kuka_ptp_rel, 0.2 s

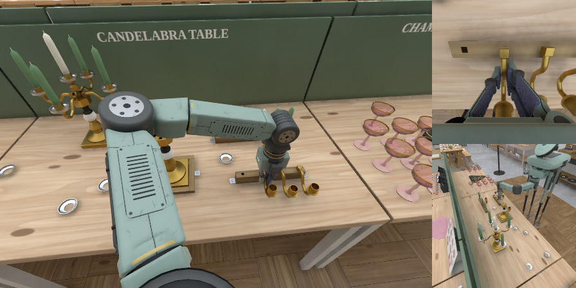R joints -9 102 100 114 85 76 -88, 546 -335 784, 4 -2 -100, -27 -96 1, 10. Torso joints 621. Base. Camera 232 -30 1353, 67 -26 -70, -36 -93 0

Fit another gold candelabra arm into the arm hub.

PTP_REL {A1 -0.96, A2 2.02, A3 -2.79, A4 0.19, A5 -2.85, A6 1.68, A7 -0.10}
GRIP(0.0)
